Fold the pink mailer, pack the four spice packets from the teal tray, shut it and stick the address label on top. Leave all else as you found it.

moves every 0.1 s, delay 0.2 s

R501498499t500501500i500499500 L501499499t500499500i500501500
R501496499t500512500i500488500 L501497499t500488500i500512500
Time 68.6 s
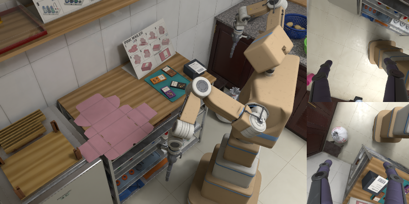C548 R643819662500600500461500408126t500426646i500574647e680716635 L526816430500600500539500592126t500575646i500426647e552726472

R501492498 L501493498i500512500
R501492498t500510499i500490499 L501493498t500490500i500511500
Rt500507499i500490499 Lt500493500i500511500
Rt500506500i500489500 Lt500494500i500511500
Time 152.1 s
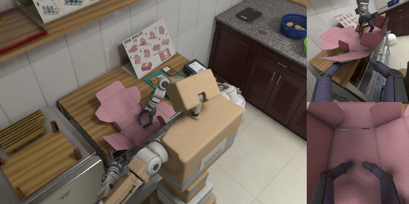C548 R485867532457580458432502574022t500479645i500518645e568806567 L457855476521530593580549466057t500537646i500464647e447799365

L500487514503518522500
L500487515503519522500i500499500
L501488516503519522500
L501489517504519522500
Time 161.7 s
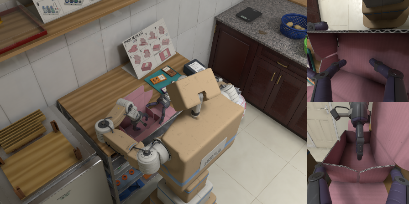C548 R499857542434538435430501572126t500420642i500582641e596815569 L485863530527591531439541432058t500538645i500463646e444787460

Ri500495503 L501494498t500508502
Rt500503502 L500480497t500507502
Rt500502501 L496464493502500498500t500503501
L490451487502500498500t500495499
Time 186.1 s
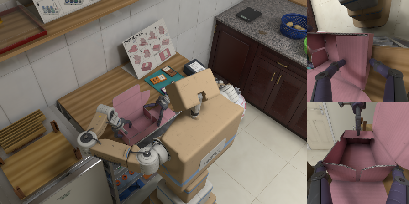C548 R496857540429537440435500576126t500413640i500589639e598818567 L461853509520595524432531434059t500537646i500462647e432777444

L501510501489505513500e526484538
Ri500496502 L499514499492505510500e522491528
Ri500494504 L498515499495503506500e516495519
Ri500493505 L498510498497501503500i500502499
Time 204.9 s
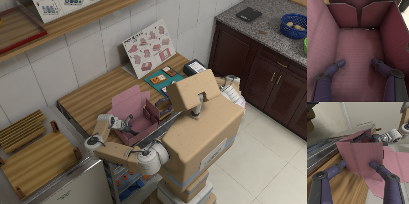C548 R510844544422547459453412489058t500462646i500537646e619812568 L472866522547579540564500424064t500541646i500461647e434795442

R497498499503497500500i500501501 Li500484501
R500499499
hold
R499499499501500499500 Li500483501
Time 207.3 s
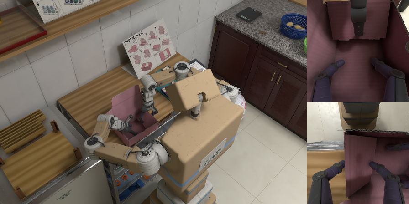C548 R493860537499600499422499437058t500462646i500537647e542775554 L473867522547579539564500423067t500542646i500458646e434795442

hold
hold
Ri500499500
R502501501t500505500i500499500 Lt500501500i500485501
R504504502i500500501
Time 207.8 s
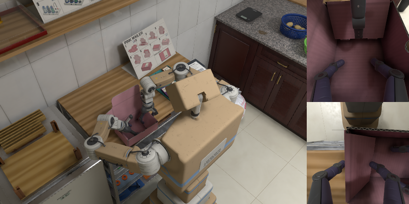C548 R494860537499600499423499436058t500462646i500537647e542775554 L473866522547579539564500423067t500541647i500458647e434795442

R506507503t500505500i500501500e501500503 Lt500501499
R506507504t500504500i500499500e501497502 Le502499505
R505506504t500504501i500499500e501498502 Li500485501
R505506504t500504500i500499500e501499502
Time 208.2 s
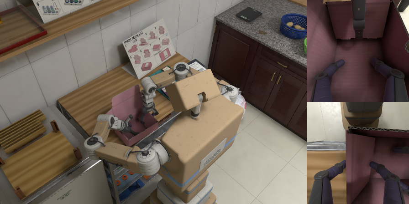C548 R495862538499600499423499436054t500468646i500538647e543775555 L473866522547579540564500423067t500542646i500458647e434794442

R506505503t500505500e502500503 Lt500499500
R505502503t500505500e503496502
R505499503t500505500i500499500e501494502 Li500486500
R504497503t500505500i500499500e500494502
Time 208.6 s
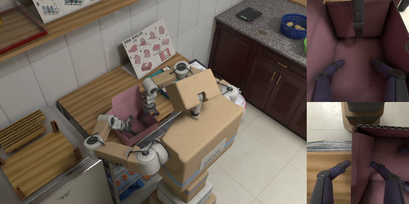C548 R497865540499600499423499436049t500473646i500538647e544774556 L473867522547579540564501423067t500542646i500458647e434794442

Rt500505500i500499500e500497501
Rt500505500i500500499
Rt500505500i500500499 Lt500500501
Rt500505500
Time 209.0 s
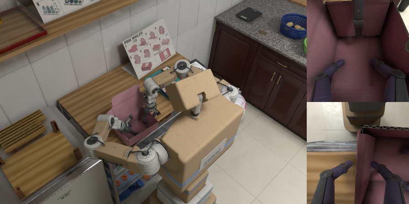C548 R497864541499600499423499436045t500480646i500541647e544772557 L473867522547579540564501423067t500542646i500458646e434794442

Rt500505500i500499500
Rt500505500i500499501 Li500487501
Rt500505500
Rt500505500i500499500
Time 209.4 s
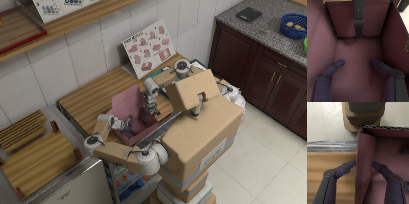C548 R497864541499600499423499436041t500486646i500544646e544772557 L473866522547579539564500423067t500542646i500458646e434794442

R502499500t500504498i500493499
R502499501t500513493i500476496
Rt500521488i500461491
R501499500t500523486i500462489 Li500488501
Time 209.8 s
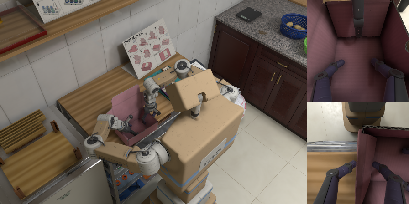C548 R498864541499600499423499436032t500491645i500539646e544772557 L472866522547579539564500423067t500542646i500458647e434794442

Rt500524486i500468489
Rt500528485i500469489
Lt500500499
Ri500476491
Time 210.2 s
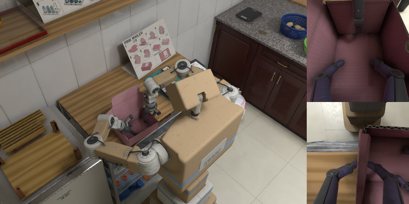C548 R498865541499600500423499437013t500495644i500525644e545773557 L472866522547579539564500423067t500542646i500458646e434794442

Rt500526485i500479492
Li500489501
Rt500525485i500478491
R497497496t500523485i500476490 Lt500500501
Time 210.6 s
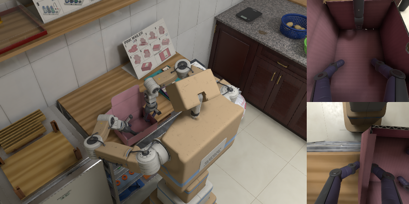C548 R499865542500600500423500437003t500500644i500520644e545772557 L472867522546579540564501423067t500541645i500457646e434794442

R497497496
Li500491502
hold
hold
Li500491501
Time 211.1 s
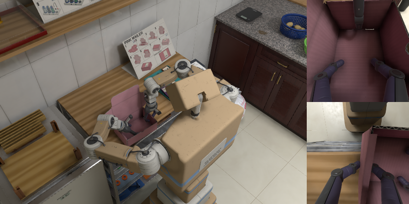C548 R499865542500600500423500437003t500501644i500520644e545772557 L472866522546579539564500424067t500541646i500458647e434794442

Li500492501
hold
Lt500501500
L503505498
L504494498500500497500i500493501
L507481499503501494500
L509468501507501491500t500497500i500506500
L511464502509501490500t500490499i500518498
L513468506510501488500t500501500i500501499
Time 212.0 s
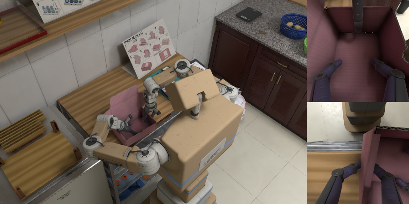C548 R497864541499600499423499436003t500503644i500522644e545772557 L473862522551575542564499423074t500542646i500451648e432794438

Rt500521485i500473488 L515472510511501486500t500501500i500502499
L516475512512500486500t500505500i500497500
L517478513512500486500t500502500
L522489515511500486500
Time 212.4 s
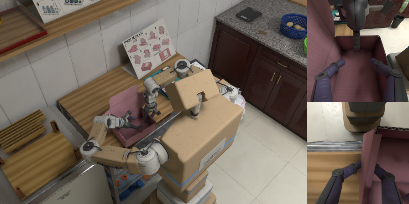C548 R498864541499600499423499436003t500503643i500522644e545772557 L479849525563559551563500423064t500540646i500459646e431797434

L527500519510500487500e514524510
L528506521510500489500e517524514
L526506520509499490500e518523515
L518504513506499493500
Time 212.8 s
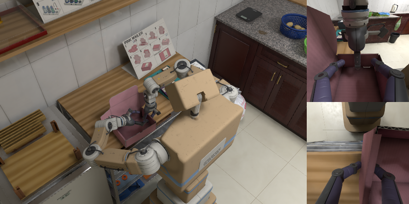C548 R498864541499600499423499437003t500503643i500523644e545772557 L488845533572538558563500423065t500541646i500459646e436806437

hold
hold
hold
Rt500516490i500479492 L501502499
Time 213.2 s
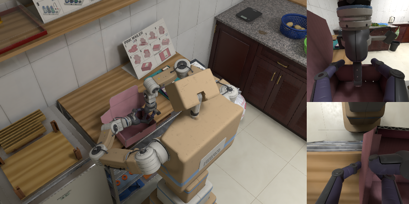C548 R498864541499600499423499436003t500503643i500523644e545772557 L494846537574527561564500423065t500541646i500459646e439810439

R502500500t500512493i500485495 L501505499
Rt500510495i500489497 L501506499
Rt500508496i500491498 L500506499
R501499499t500507496i500493498 L500506499
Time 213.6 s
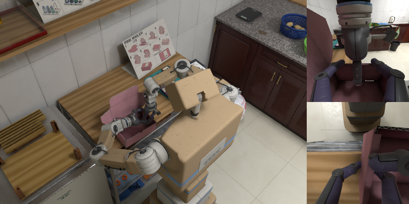C548 R498865541499600499423499436004t500503644i500523645e545772557 L494848537574527561564500423066t500541646i500459646e440811439

Rt500506497 L501508498
Ri500494499 L501510498
Ri500495499 L501513498
Rt500506497
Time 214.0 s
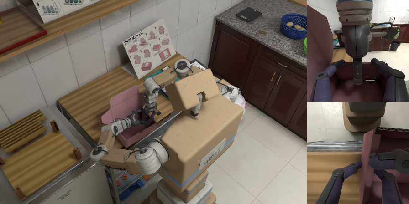C548 R498865541499600499423499437005t500503644i500524645e545772557 L493849537574526562564501423066t500542646i500459646e440811439

R501499499500500500500i500492498
Ri500493498 Li500499501
hold
Li500498501
Rt500505498
